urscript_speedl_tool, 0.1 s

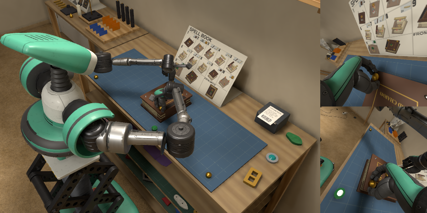R 1 992 1017, 2 100 -1, -49 1 87, 24, tips 15 27 124, 23 66 125, 6 66 125, -10 41 61, -22 39 55. L 60 991 1227, -1 100 0, -9 0 -100, 25, tips 15 -26 124, 24 -66 125, 6 -66 125, -10 -41 63, -22 -39 57. Base. Camera 1081, 0 70 72, 100 0 0

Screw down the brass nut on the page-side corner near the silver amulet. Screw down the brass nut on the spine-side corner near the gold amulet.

speedl(in_tool([0.004, -0.003, -0.002, -0.01, -0.03, -0.40]), a=5) # right
rq_move(194) # right
set_thumb([0.000, 0.000, 0.000]) # right
set_index([0.010, 0.034, 0.000]) # right
set_middle([-0.008, 0.046, -0.007]) # right
set_ring([0.000, 0.000, 0.000]) # right
set_little([0.000, 0.000, 0.000]) # right
speedl(in_tool([0.000, 0.000, 0.000, 0.01, -0.02, -0.33]), a=5) # left
rq_move(205) # left
set_thumb([-0.002, -0.050, -0.010]) # left
set_index([0.000, 0.024, 0.000]) # left
set_middle([-0.008, 0.025, 0.000]) # left
set_ring([0.001, -0.006, -0.025]) # left
set_little([0.007, -0.006, -0.010]) # left
set_base([0.000, 0.000, 0.00])
